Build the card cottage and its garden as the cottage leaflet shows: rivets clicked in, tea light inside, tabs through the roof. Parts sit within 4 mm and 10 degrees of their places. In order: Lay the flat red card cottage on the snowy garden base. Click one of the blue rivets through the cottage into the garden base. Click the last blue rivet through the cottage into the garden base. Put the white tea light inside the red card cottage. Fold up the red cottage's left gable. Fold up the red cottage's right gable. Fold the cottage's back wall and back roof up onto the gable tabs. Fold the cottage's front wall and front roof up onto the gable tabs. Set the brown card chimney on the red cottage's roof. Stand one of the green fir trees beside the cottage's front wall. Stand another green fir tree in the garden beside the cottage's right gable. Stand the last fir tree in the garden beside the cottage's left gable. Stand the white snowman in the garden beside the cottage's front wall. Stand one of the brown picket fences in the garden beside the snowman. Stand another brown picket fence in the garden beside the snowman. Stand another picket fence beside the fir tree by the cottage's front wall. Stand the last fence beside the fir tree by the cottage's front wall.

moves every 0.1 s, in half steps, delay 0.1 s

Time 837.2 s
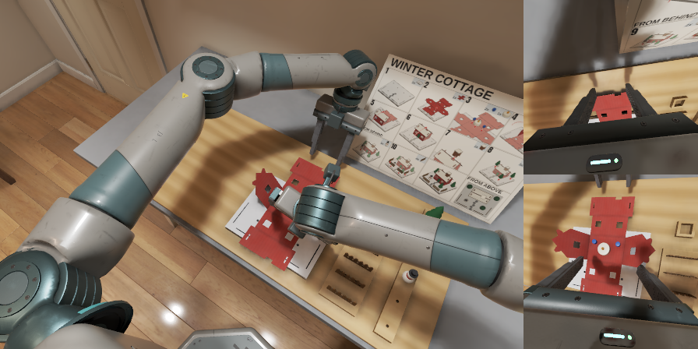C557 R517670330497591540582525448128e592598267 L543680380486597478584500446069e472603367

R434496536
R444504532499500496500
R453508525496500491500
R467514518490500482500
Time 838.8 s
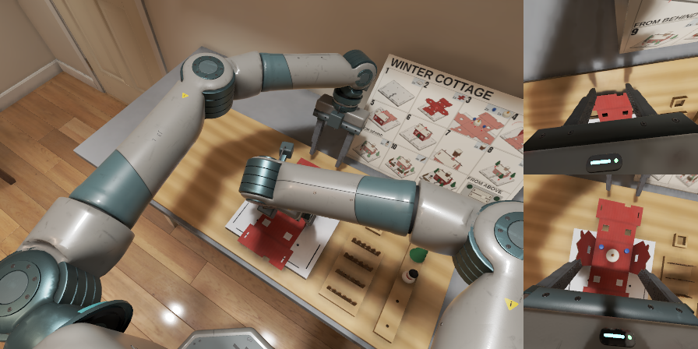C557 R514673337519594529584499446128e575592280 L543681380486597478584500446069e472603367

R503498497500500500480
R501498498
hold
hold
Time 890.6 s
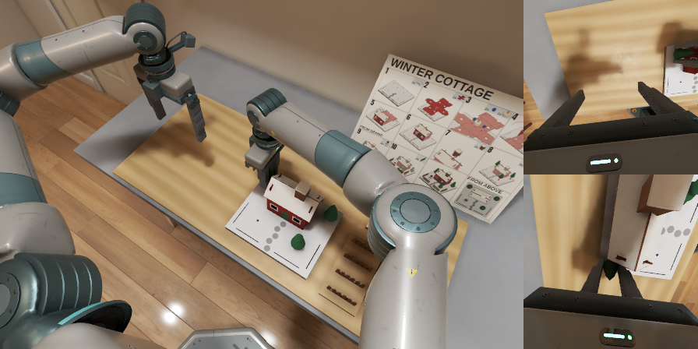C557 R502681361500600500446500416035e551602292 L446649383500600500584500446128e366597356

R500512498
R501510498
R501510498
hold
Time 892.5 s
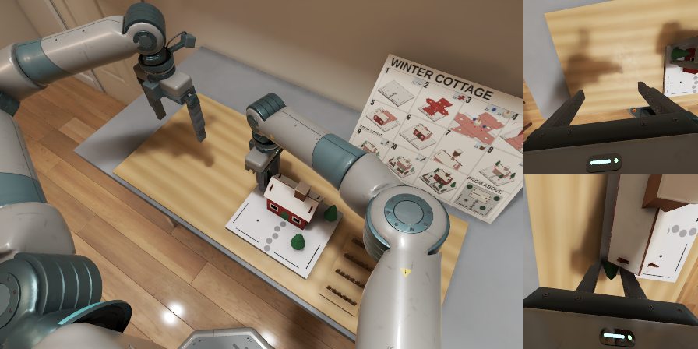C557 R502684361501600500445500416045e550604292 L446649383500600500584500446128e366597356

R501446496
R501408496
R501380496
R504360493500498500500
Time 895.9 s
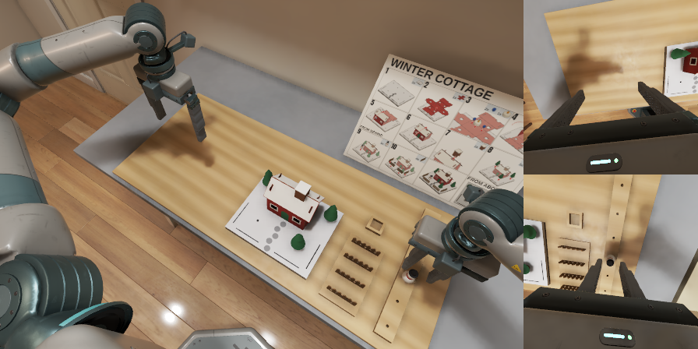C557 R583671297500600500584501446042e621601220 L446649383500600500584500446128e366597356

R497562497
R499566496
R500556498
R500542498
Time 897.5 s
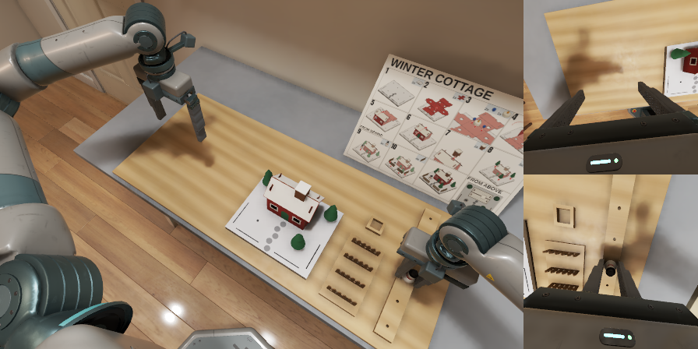C557 R582684297500600500584500445030e621609221 L446649383500600500584500446128e366597356

R500500498500500500496
R500500498500500500496
hold
R500500498500500500496
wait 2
R499478496
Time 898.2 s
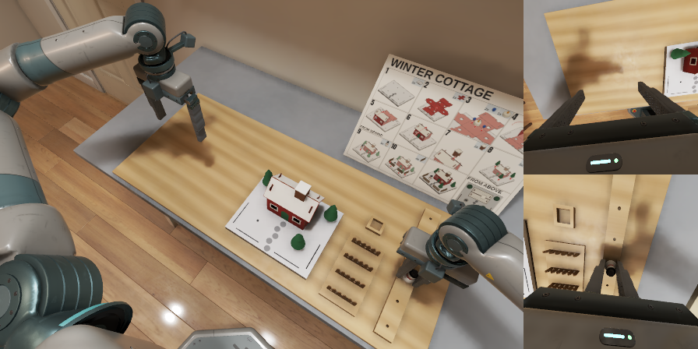C557 R582684297501600499584499445026e620609222 L446649383500600500584500446128e366597356

R500452498
R494416499
R482396504e495440513
R453400517e487438534
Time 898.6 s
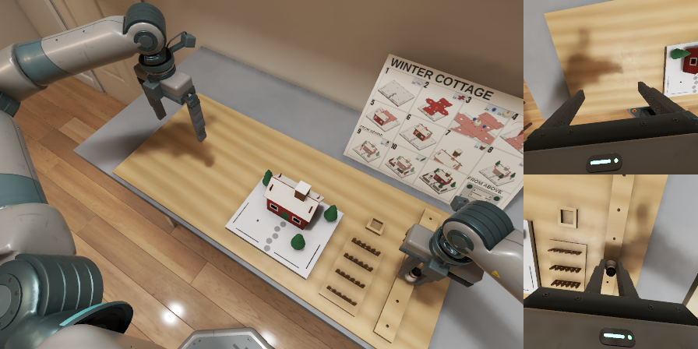C557 R582676297500600500584500445026e620604222 L446649383500600500584500446128e366597356

R424422528
R396452538
R379474546
R370488551
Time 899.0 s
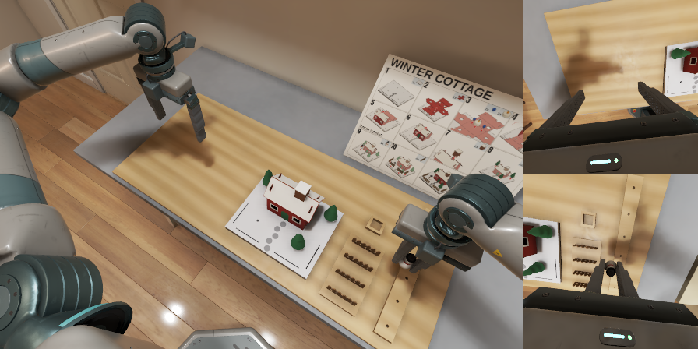C557 R570665302501600499584499445026e616597233 L446650383500600500584500446128e366597356

R366496552
R364498552
R364498552
R364498552e418494607
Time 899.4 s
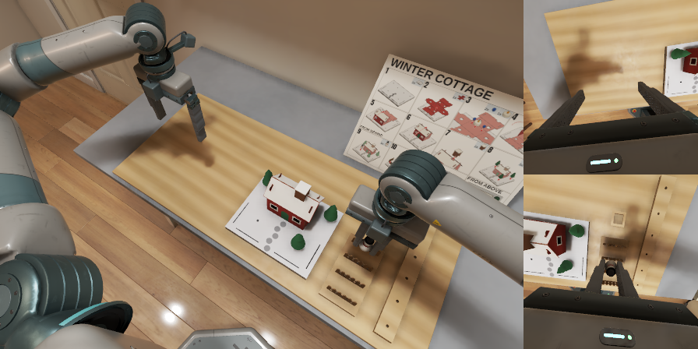C557 R549664311501600499584499445026e605596251 L446649383500600500584500446128e366597356

R364498552e413490602
R364498550e406494600
R364500550e401496595
R364498550e398502589
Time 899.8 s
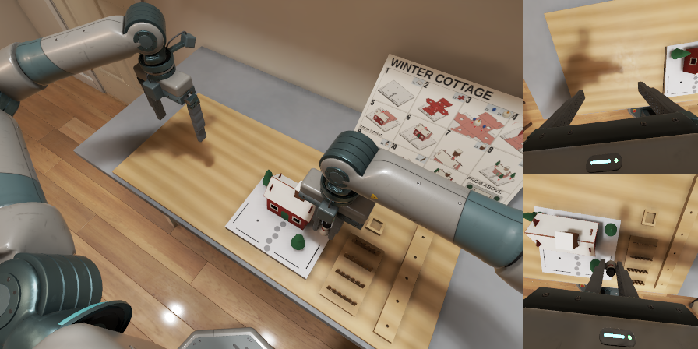C557 R528664319501600499584499445026e591595268 L446649383500600500584500446128e366597356

R364500552
R368506551
R374518548
R398546538
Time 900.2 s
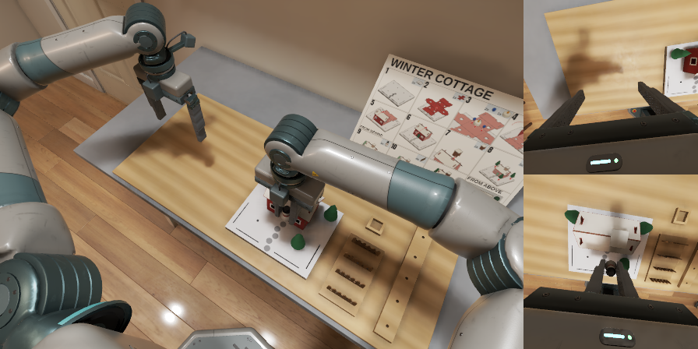C557 R507665328501600499584499445026e574595281 L446649383500600500584500446128e366597356

R424572528
R456582514
R479576505
R494550499
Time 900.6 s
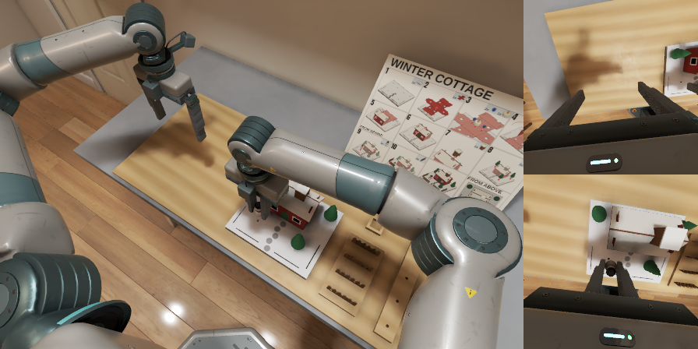C557 R495675333501600499584499445026e565603286 L446650383500600500584500446128e366597356

hold
R500508498
R500502498
hold
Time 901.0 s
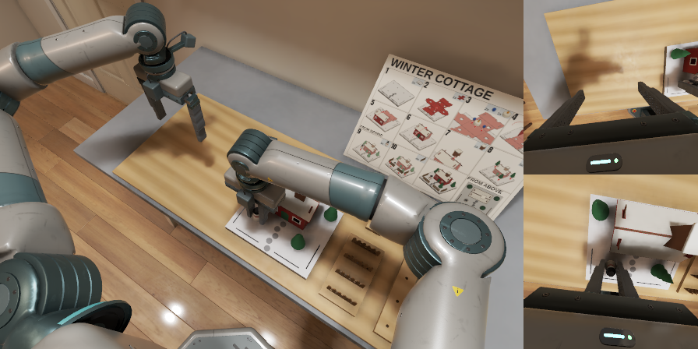C557 R495680333501600500584499445026e565605286 L446649383500600500584500446128e366597356

hold
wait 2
R501500496502500501500
R501504496
R501508496
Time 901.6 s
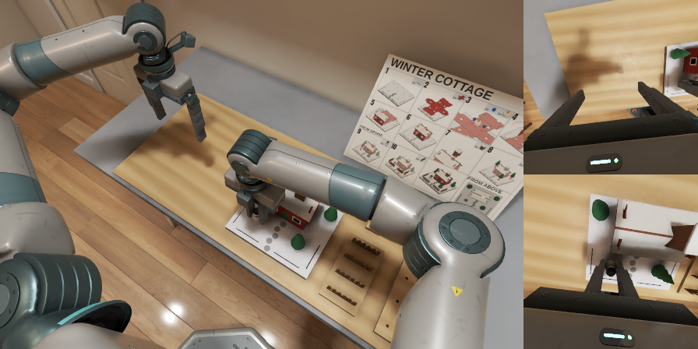C557 R495680333500600500584500445026e566605286 L446649383500600500584500446128e366597356

R501512498
R501512498
R501512498
R500510498
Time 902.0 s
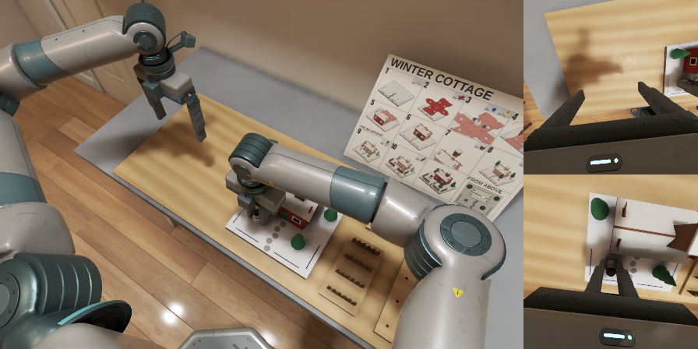C557 R495682333500600500584500445026e566606286 L446649383500600500584500446128e366597356

hold
R500504498
hold
hold
hold
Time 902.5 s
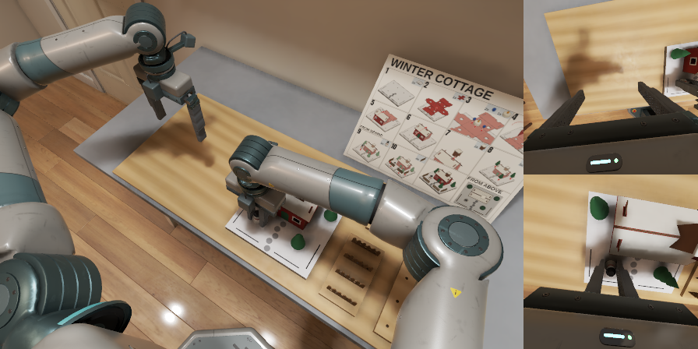C557 R495683333500600500584500445026e565607286 L446649383500600500584500446128e366597356

hold
hold
hold
hold
R500502498500500500510
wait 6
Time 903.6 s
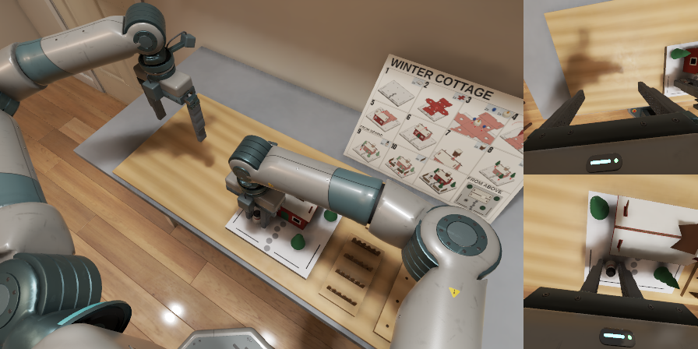C557 R495684333500600500584500445036e565607286 L446650383500600500584500446128e366597356

R501496496
hold
hold
hold
R500474498
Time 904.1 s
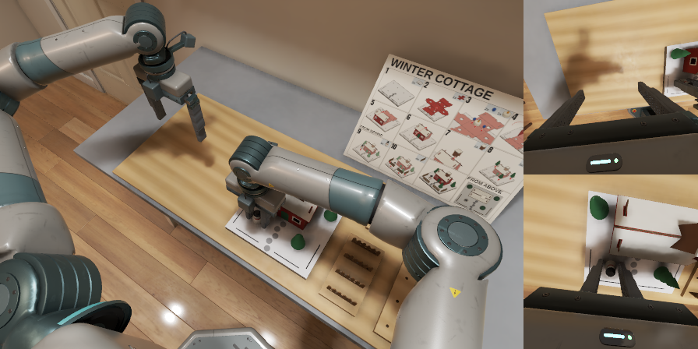C557 R495684333500600500584500445036e565607286 L446649383500600500584500446128e366597356

R501448498
R503410495
R508386490500506500500
R524386472500524500500
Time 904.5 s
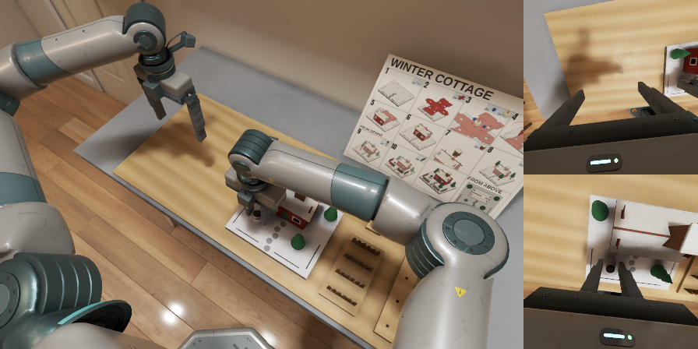C557 R495675333500600500584500445036e566600286 L446649383500600500584500446128e366597356

R546406450500544500500
R574444428500568500500
R592476411500586500500
R604498398498598500500
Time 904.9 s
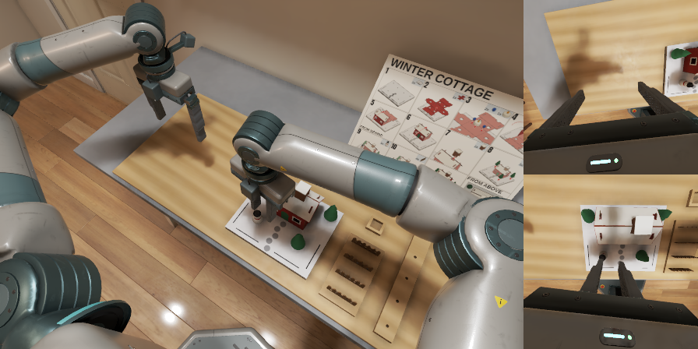C557 R503662326500600501568500426036e577593279 L446649383500600500584500446128e366597356

R609508393498602500500
R610512390498604500500e607492405
R610514390498604500486
R610514390498604500500
